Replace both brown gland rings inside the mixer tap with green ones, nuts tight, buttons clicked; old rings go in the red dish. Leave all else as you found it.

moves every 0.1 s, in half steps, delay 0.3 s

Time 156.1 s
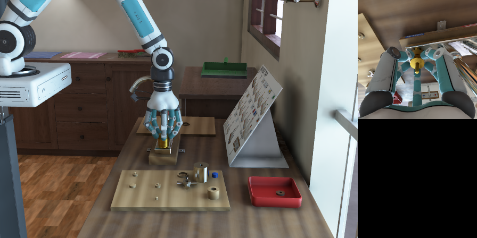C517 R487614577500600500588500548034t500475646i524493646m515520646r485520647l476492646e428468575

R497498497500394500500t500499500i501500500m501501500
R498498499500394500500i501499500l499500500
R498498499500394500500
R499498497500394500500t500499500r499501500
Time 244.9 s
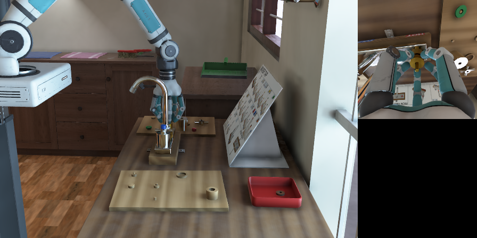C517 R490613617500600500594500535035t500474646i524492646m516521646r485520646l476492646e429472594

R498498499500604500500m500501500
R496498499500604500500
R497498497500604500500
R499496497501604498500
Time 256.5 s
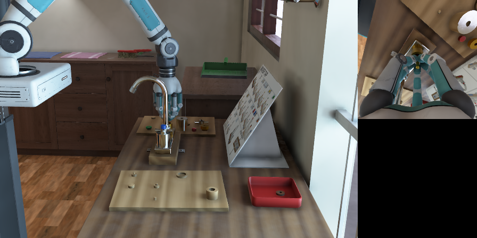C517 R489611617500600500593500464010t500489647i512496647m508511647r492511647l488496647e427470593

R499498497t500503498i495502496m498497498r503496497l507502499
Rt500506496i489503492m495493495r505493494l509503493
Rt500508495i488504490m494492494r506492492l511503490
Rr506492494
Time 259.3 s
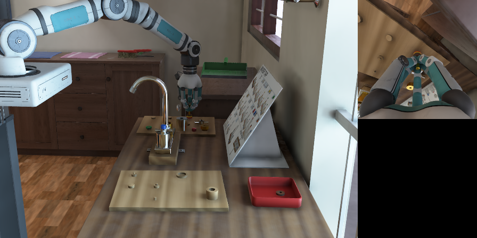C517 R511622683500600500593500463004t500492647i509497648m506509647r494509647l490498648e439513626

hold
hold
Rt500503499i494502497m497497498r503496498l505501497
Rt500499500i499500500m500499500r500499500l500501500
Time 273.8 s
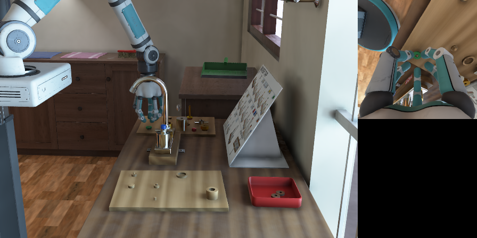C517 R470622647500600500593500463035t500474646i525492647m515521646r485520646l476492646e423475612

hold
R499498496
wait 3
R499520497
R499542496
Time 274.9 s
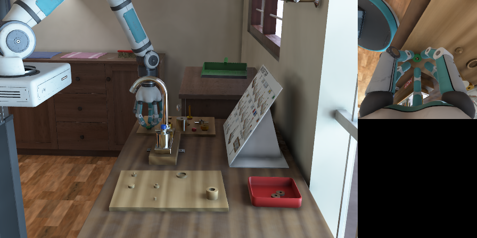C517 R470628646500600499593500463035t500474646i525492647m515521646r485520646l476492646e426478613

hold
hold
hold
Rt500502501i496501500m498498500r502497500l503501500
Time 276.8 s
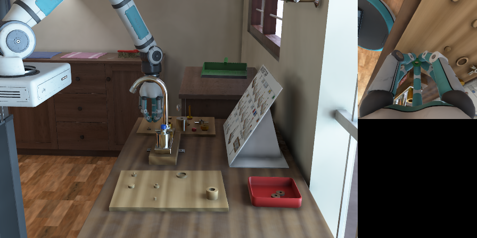C517 R476621651501600500593499464018t500482647i516495647m509513646r490513647l483495647e425478613

R571478563502502501500
R571478565
R571480563
R566482559
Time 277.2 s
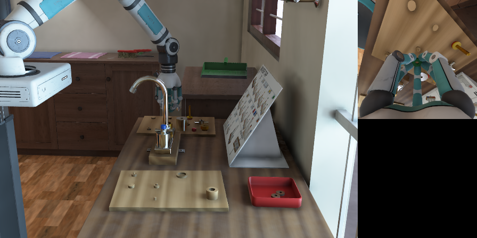C517 R491616665500600499593500464017t500482647i516495647m510513646r491513647l483496646e430486618

R552486545
R534490531
R516494514i488502494l510501495
hold
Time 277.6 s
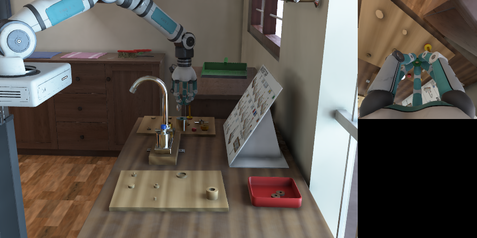C517 R507612678499600500593501463017t500482647i516495647m510513646r490513647l483496646e436501623

R498496499
R496496499501500498500
hold
hold
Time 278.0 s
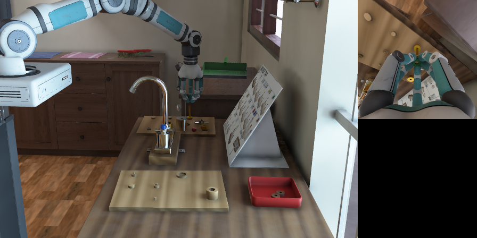C517 R512611682500600500593500463017t500482647i516495647m510513646r490513647l483495646e438507624

R499498497
hold
R499500497
R498514499
R500528500
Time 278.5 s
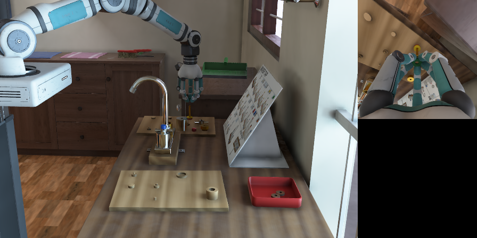C517 R512611682500600500593500463017t500482647i516495647m510513646r490513647l483495646e438506624

R499526497
R499516497500500500500t500508496i488501494r506492495l510500496
R497510497
R497508497
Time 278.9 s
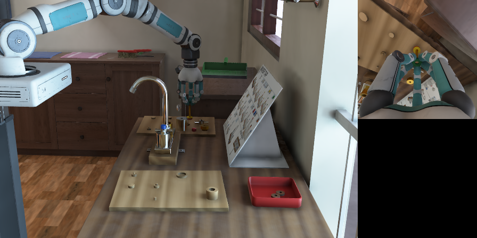C517 R512615683500600500593500463017t500482647i516495647m510513646r490513647l483495646e438509625

R498504499
hold
hold
hold
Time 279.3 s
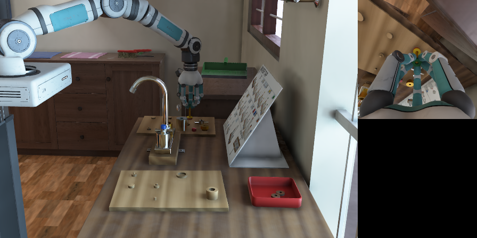C517 R512618682500600500593500463017t500482647i516495647m510512646r490513647l483495647e439511625

R497514497
R497532497
R499542497
R498540499i488501494m494495496l511501494
R497532497
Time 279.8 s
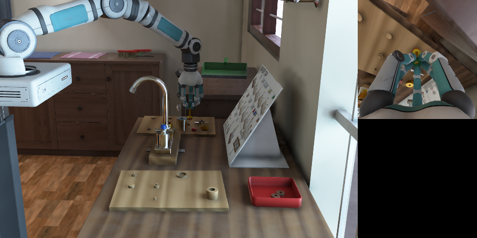C517 R512619683500600500593500463017t500482647i516495647m510512646r490513647l483495647e439512626

R499520497
R499508497
hold
hold
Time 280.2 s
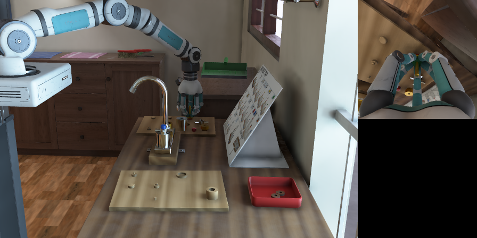C517 R512628682500600500593500463017t500482647i516495647m509513646r490513647l483495647e440518626

hold
hold
Rt500507497i491500496m497496498r505494497l508501497
Rt500502499i497500499m499499499r502498499l503500499
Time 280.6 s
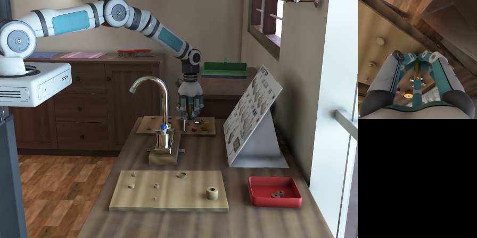C517 R512630682500600500593500463017t500482647i516495647m509513646r490513647l483495647e441519627

Rt500499500i501500500m500501500r500501500l499500500
R498496499m500501500
R496484499t500499500m500501500r499501500
R497470497i501499500m501501500l499499500
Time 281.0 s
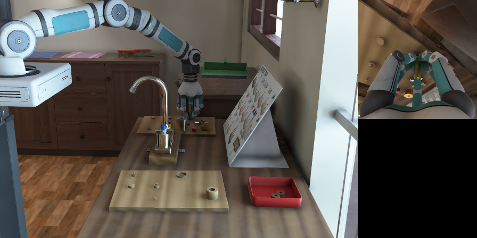C517 R512630682500600500593500463018t500482647i517495648m510513646r490514647l482495647e441519627

R497462497t500497499i503499499m502502499r498502499l497499499
R497466497t500495499i507497499m503504500r497505499l495498499
R499478497t500496499i505498499r497504499
Rt500498500i503499500m502503501r498503500l498499500
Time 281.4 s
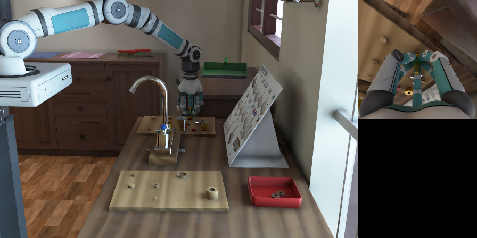C517 R512626682500600500593500463021t500480647i518495648m510514646r489515647l481494647e440517626

hold
Rm501501500
hold
Ri499500500
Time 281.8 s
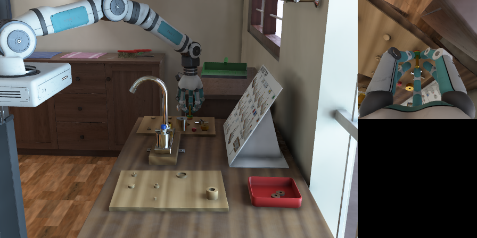C517 R512623682500600500593500463030t500476646i523493647m513518646r486519646l477493646e440514626

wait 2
Rt500503500i496501500m498498500r502498500l502501500
Rt500505500i495502500m497497500r503496500l504501500
Rt500505500i495502500m497496500
Rt500505500i494502499m497496500r503496500l504501500
Rt500505500i494502499m497496500r503496500l504501500
Rt500505500i495502500m497496500r503496500l504501500
Rt500505500i495501500m497496500r503496500l504501500
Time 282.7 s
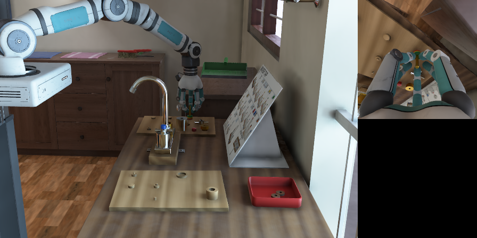C517 R512623682500600500593500463024t500480647i519494647m512516647r488516647l480494646e440514626

Rt500505500i495501500m497496500r503496500l504501500
Rt500505500i495502500m497496500r503496500l504502500
Rt500505500i495502500m497495500r503495500l505502500
Rt500506499i493502501m497495499r504495499l505502500
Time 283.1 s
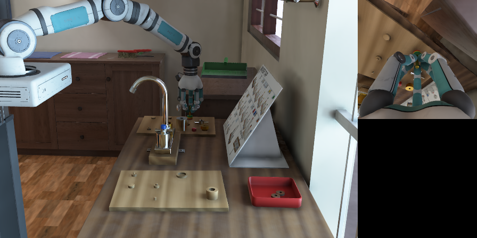C517 R512623682500600500593500463013t500486647i513496647m509512647r491512647l484495646e440514626

Rt500501499i493502501m495493501r501499499l505501500
Ri499501498m498498499l506502499
R497498497m499499498l508502501
Rt500504498i493502496m496494495r504495497l506502497
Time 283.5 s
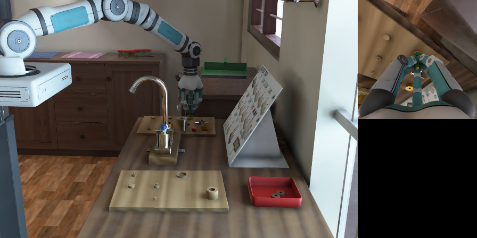C517 R512623682500600500593500463005t500490648i509497648m506509648r493509648l487496647e440514626

Rt500507497i488503496m492490494r507491495l510503493
R497486497t500506498i490503498m493492496r506493496l508502493
R496468492i491503496r505493496l508503494
R491450471
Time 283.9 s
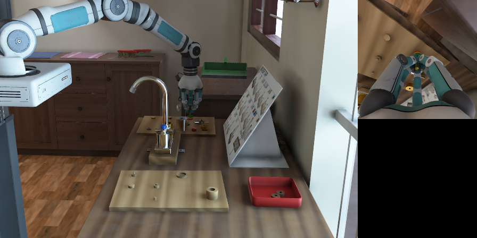C517 R512623682500600500593500463006t500490647i509497648m506508648r493510647l489497650e440514626

R478444442
R471446418t500505497
R469454407
R467462404t500506496m494492495l509504494
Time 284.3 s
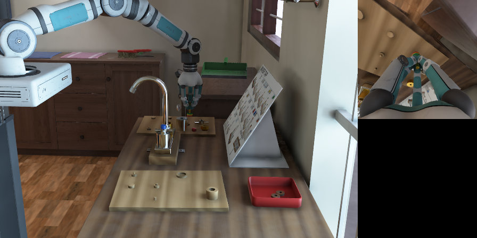C517 R511617680500600500593500463004t500491647i507497650m505507649r493509648l489496648e439508624

R466468402t500507496i490503495m494491494r506492495l510504493
R464472401m493491494l511505493
R464474401r506491494
R467478400
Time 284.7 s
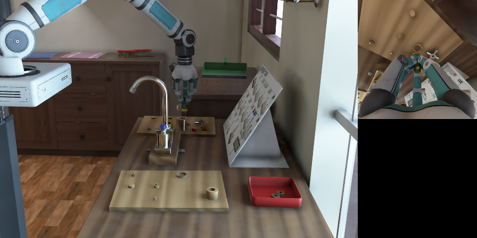C517 R505608661501600501593500463004t500491647i507497650m505507649r493509648l489496648e434488614

R467482400l510504494
R465488399
R466492402
R472500416
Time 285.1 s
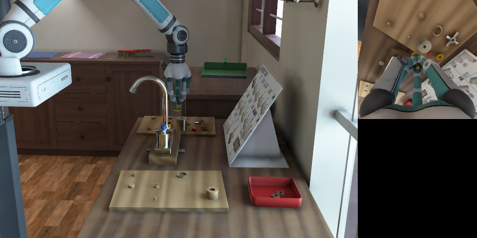C517 R498603640501600501593500463003t500491647i507497650m505507649r493509648l489497647e428474603

R480510442
R487512470
R496506488
hold
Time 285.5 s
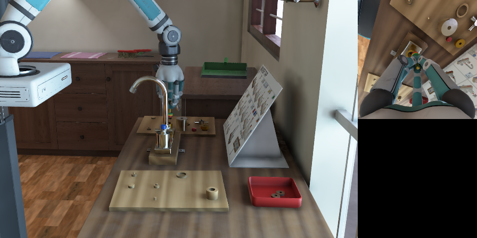C517 R491601620500600501593500463003t500491647i507497650m505507649r493509648l489497647e423467593

hold
hold
hold
R498502506t500508496i490504495l510505494
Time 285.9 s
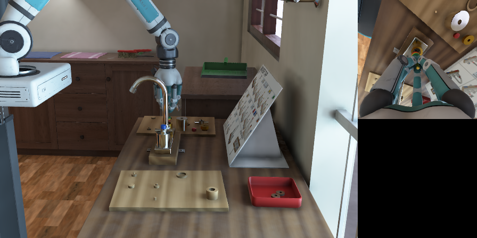C517 R490603616500600500593500463003t500491647i507497650m505507649r493509648l489497647e423467592

R501506511
R501508509
R499508502
R499510497
R497512497
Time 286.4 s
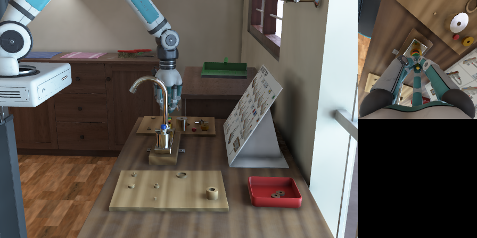C517 R490605618500600500593500463003t500491647i507498650m505507649r493509648l489497647e424467593

R497516497
R497520497
R497516497
R497510497
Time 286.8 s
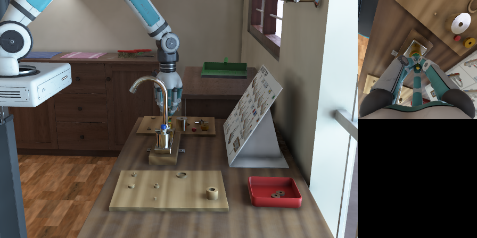C517 R490607618500600500593500463003t500491647i507498650m505507649r493509648l489497647e426469593

R497504497
hold
hold
hold
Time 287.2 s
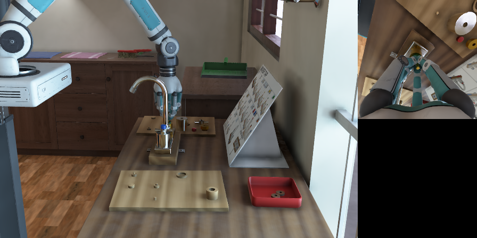C517 R490611618500600500593500463003t500491647i507498650m505507649r493509648l489497647e427470594

hold
Rt500504498i495501497m497496497r503496497l505503497
Rt500501500i499500500m500499500r500499500l501500500
Rt500499500i501500499m500501499r500501500l499500500
R498498499500498500500i501499498m500501499
Rt500499499i502499497m501501498r500501499l499500499
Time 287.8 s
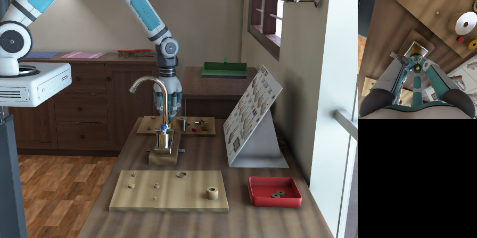C517 R490611618500600500593500463004t500491647i507498650m505508649r493509648l489497648e427471594

R499494497t500499499i502499498m501501499r499501499l499500499
R497466497t500495499i506498498m503504499r497504499l495498499
R502442501t500492499i509497499m505507499r495506499l493497499
R524446521t500490500i510496499m506508499r495507499l491497499
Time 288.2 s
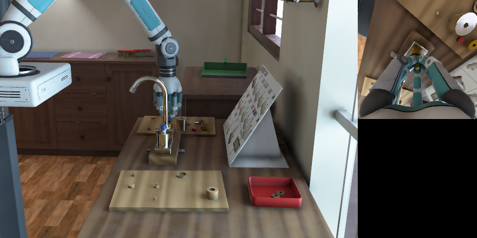C517 R490611618500600500593500464007t500489647i509497648m506509648r492511648l487496648e428471594

R553468542t500489500i511496500m506509500r494508500l490497500
R573500557t500489500i511496500m507509500r494508500l490497500
R580524563
R580540563t500496500r498503500l497498500
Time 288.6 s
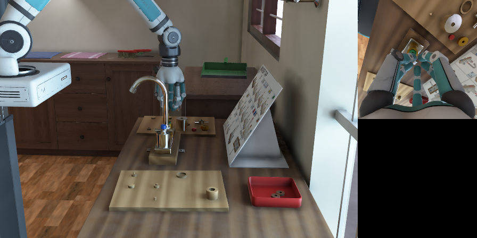C517 R493601621500600500593500464023t500481646i517494646m511515647r488516646l480494646e424468593

R578544561l499499500
R575550560501502498500
R570554556
R551552541
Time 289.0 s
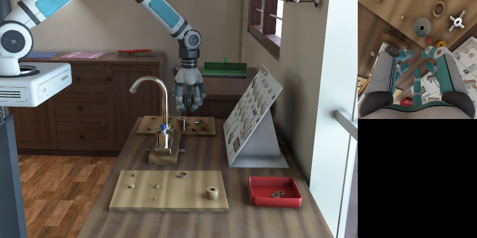C517 R511607634499600500593500464040t500472646i526491646m517523647r483523646l473491646e435481600

R530542523
R512522508
hold
hold
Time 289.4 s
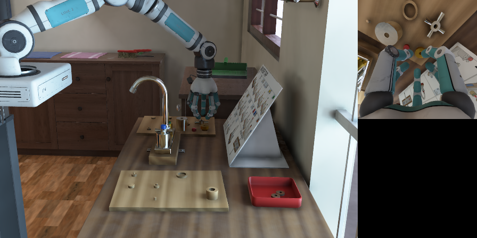C517 R525619645499600499593500463041t500472646i527491646m517523647r483523646l473491646e445500607

hold
hold
R499522497
R499544497
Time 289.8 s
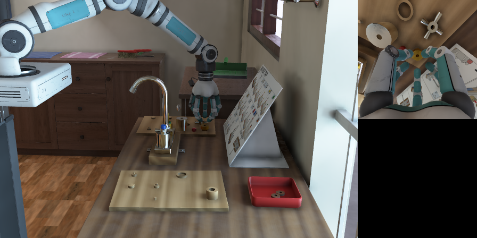C517 R526620645500600500593500463041t500472646i527491646m517523647r483523646l473491646e447504608

R499544497
R498526499
R496510499
R497502497
R499498497
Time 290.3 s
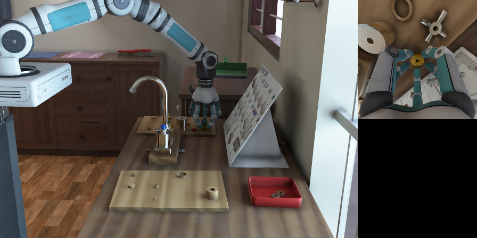C517 R526628645500600500593500463041t500472646i527491646m517523647r483523646l473491646e448509609

hold
hold
hold
Rt500503500i497501500m498497500r502497500l503501500
